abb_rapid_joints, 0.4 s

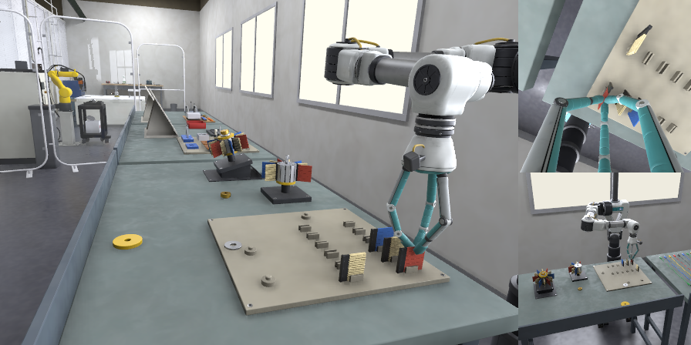R joints 93 22 -97 127 87 -84 -170, 406 47 899, -1 0 -100, 9 -100 0, 0, tips 0 -8 199, 3 3 199, -5 3 199. Torso joints 342. Base. Camera 809 557 1179, -20 -95 -25, -98 20 4
MoveAbsJ [93.3,21.9,-97.5,126.9,86.5,-84.2,-170.0], vmax, fine, tool0;
g_MoveTo 0.0;
Set_thumb [0.0,-7.8,198.7];
Set_index [3.4,2.5,199.2];
Set_middle [-4.8,2.6,199.1];
Set_torso [342.3];
Set_base [0.0,0.0,0.0];

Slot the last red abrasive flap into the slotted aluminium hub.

MoveAbsJ [98.6,22.5,-91.2,127.5,94.9,-87.7,-169.9], vmax, fine, tool0;
g_MoveTo 17.8;
Set_thumb [0.0,8.0,193.2];
Set_index [-17.8,-10.4,188.3];
Set_middle [14.3,-8.2,189.8];
Set_base [0.0,-0.1,0.0];
